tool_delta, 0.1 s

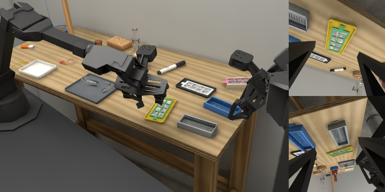R 214 528 696, -48 81 33, -56 0 -83, 66. L -16 542 780, 26 84 47, -91 5 41, 66. Camera 639, -4 56 83, 100 6 0

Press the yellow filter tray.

R500500500500500500499 L500499483500500500500
